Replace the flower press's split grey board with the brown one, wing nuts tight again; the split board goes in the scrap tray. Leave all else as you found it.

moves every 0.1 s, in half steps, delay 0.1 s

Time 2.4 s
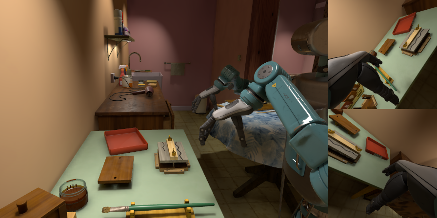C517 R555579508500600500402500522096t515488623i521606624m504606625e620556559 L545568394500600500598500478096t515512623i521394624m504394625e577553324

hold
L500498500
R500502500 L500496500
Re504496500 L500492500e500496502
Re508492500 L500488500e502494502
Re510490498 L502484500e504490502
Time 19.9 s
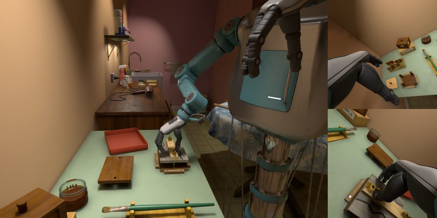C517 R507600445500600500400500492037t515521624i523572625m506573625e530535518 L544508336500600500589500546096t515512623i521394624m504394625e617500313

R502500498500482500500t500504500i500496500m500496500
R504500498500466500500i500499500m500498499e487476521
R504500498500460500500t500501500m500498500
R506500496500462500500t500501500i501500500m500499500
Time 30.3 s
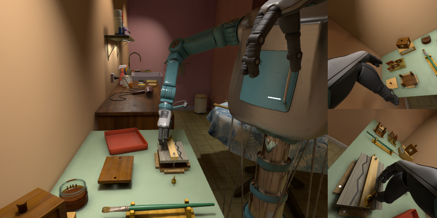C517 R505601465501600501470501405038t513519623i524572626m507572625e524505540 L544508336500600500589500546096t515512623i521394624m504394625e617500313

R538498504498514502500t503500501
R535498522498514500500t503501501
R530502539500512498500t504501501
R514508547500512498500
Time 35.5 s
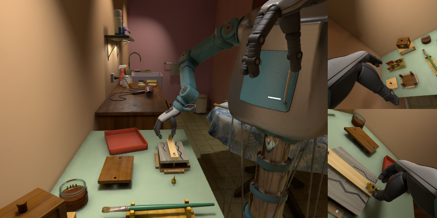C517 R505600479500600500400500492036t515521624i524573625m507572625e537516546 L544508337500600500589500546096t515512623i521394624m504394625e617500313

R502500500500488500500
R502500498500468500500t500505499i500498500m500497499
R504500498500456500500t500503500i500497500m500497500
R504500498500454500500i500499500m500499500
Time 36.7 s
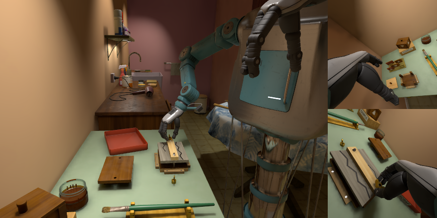C517 R509600476500600500409500458020t515530624i524565625m506564625e537513548 L544508337500600500589500546096t515512623i521394624m504394625e617500313

Rt500503500i500496500m500495500
Rt500503500i500495500m500495500
Rt500504500i500496500m500495500
Rt500501500i500495500m500495500
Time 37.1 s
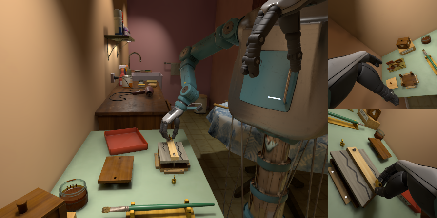C517 R509600476500600500409500458012t516532624i524560625m506558626e537513548 L544508337500600500589500546096t515512623i521394624m504394625e617500313

Rt500499500i500497500m500499500
Rt500504499i500499500m500498499
Rt500509497i499498499m500498498
Rt501513496i499497498m500496497
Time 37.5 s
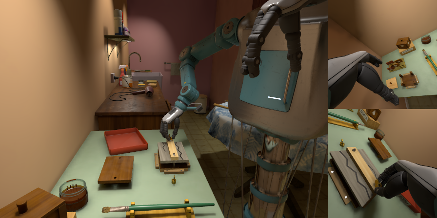C517 R509600476500600500409500458010t516533624i524559626m507557625e537513548 L544508336500600500589500546096t515512623i521394624m504394625e617500313

Rt501511497i499496498
Ri499495498m499495498
hold
hold
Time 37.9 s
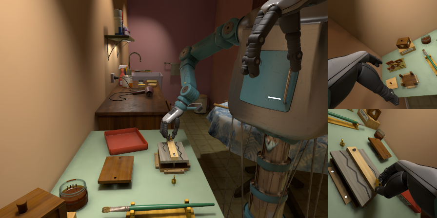C517 R509600476500600500409500458008t516534624i524559625m506556625e537513548 L544508337500600500589500546096t515512623i521394624m504394625e617500313

R500496500t500506498i499496499m500497499
R500490500
R500488500t499506498
R500490500
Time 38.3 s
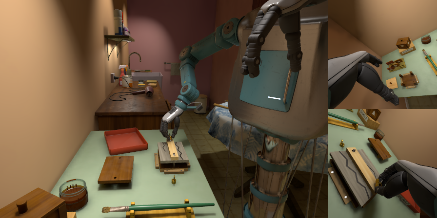C517 R509599476500600500409500458009t516534624i524559625m506556625e537512548 L544508336500600500589500546096t515512623i521394624m504394625e617500313

R500494500
hold
hold
hold
R501484488500502498500
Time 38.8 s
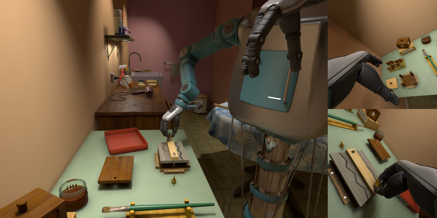C517 R509598476500600500409500458009t516534624i524559625m506556625e537511549 L544508336500600500589500546096t515512623i521394624m504394625e617500313

R503468470500506500500
R503470438500508500500
R504482410500510500500e475564441
R503492394500512500500e474578419
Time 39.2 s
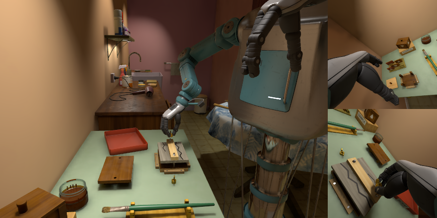C517 R510593464500600500407500463009t516534624i524559625m506556625e534518542 L544508337500600500589500546096t515512623i521394624m504394625e617500313

R505496390500512500500e479580405
R505498390500512500500e485576397
R505500392500512500500e489566390
R505500390500514500500e494556386
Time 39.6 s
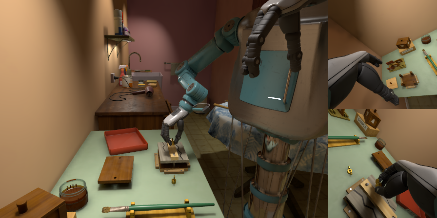C517 R511592441500600500404500472009t516534624i524559625m506556625e530534521 L544508337500600500589500546096t515512623i521394624m504394625e617500313

R505500390500514500500t499508498e498546382
R507500390500512502500t499507498e504534382
R507506394500512502500t499508498i499496499e510526385
R505528404500512500500t500509497i499495498m500496498e519520395
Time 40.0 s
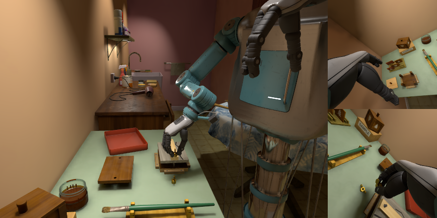C517 R512593417500600500402500482009t515534624i524559625m506557625e531542495 L544508336500600500589500546096t515512623i521394624m504394625e617500313

R504556422500512500500t500510497e528518411
R502582452498512500500e533518440
R501594480498510500500
R502580498498506500500
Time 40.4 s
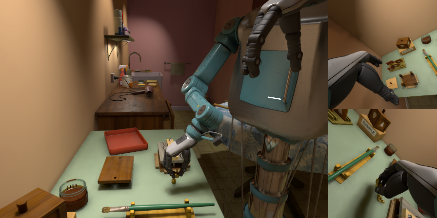C517 R512608406500600501400500491008t515534624i524559625m506557625e537546480 L544508336500600500589500546096t515512623i521394624m504394625e617500313

R500558502
R500540502
R500528502t500506498i500497499m500497499
R500514502t500502500i500499500m500499500
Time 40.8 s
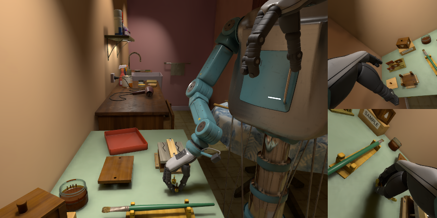C517 R512618406500600500400500491008t515534624i524559625m506557625e541548478 L544508336500600500589500546096t515512623i521394624m504394625e617500313

Rt500499500i500501500m500501500
Rt500499500m500501500
Rt500498500i500502500m500502500
Rt500498500i500503500m500503500
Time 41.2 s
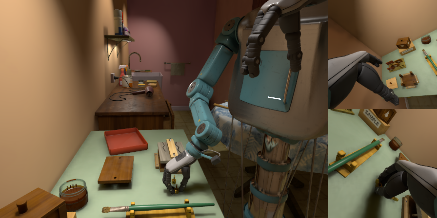C517 R512618406500600500400500491013t515532624i524561625m506558625e541548478 L544508336500600500589500546096t515512623i521394624m504394625e617500313

Rt500494500i500506500m500508500
Rt500493500i500506500m500510500
Rm500507500
hold
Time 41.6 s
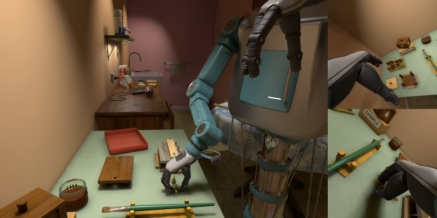C517 R512618406500600500400500491027t515525624i524567625m506567625e541548478 L544508336500600500589500546096t515512623i521394624m504394625e617500313

Ri500501500
Rt500501500
Rt500501500
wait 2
R500476500i500501500
R500450500t500497500i500504500m500503500
R498432500t500493500i500507500m500507500e477488513
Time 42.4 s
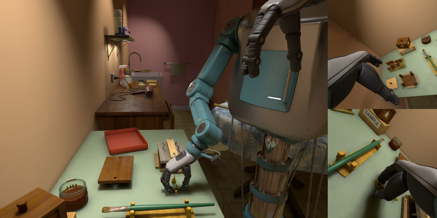C517 R513615406500600500400500491027t515526624i524568625m506568625e540547480 L544508336500600500589500546096t515512623i521394624m504394625e617500313

R498424502m500507500e473484513
R499418518e473486525
R500420538e474488541
R497442564e479490563
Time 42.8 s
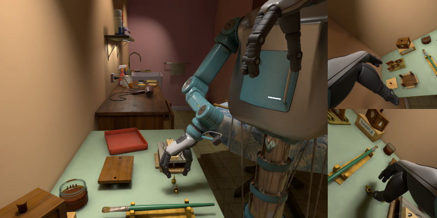C517 R512596410500600499400500491040t515519624i524574625m506575625e534544486 L544508336500600500589500546096t515512623i521394624m504394625e617500313

R496470584e486490581
R497490596e493488592
R499498600e497484596
R497500600e501478596
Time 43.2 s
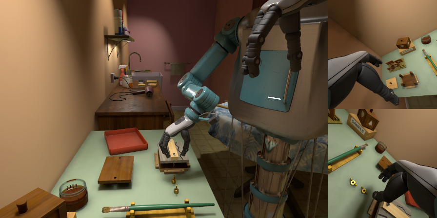C517 R512592429500600499400500491041t515519624i524574625m506575625e532542505 L544508337500600500589500546096t515512623i521394624m504394625e617500313

R497502600e505472596
R497504598500502500500e509464594
R497506596e510458588
R498518578e511464570
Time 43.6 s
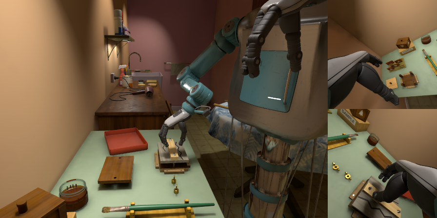C517 R511592448500600499400500492041t515519624i524575625m506575625e534534525 L544508337500600500589500546096t515512623i521394624m504394625e617500313

R499528556
R499524530
R499516512
hold
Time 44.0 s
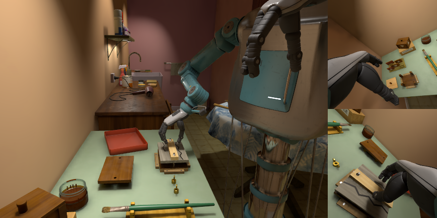C517 R511597458500600499400500492041t515519624i524575625m506575625e535531532 L544508337500600500589500546096t515512623i521394624m504394625e617500313

R500502498
hold
hold
R500508498
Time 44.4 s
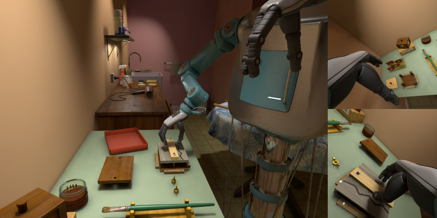C517 R511598458500600500400500492041t515519624i524575625m506575625e535531532 L544508336500600500589500546096t515512623i521394624m504394625e617500313

R498520498
R500532500
R500538500
R500528500
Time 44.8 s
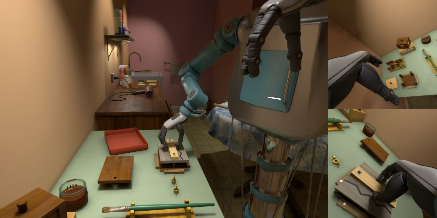C517 R511602458500600500400500492041t515519624i524575625m506575625e537534530 L544508336500600500589500546096t515512623i521394624m504394625e617500313

R500510500
hold
Rt500503500i500498500m500497500
Rt500505500i500496500m500495500
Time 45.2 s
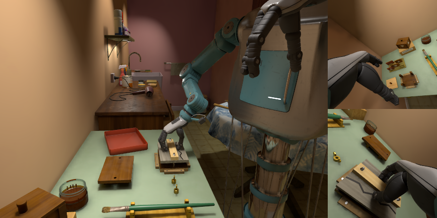C517 R511605458500600500400500492040t515519624i524574625m506575625e537534530 L544508337500600500589500546096t515512623i521394624m504394625e617500313

Ri500496500
Rt500504500i500496500m500495500
Rt500503500i500496500m500495500
Rt500503500i500496500m500495500
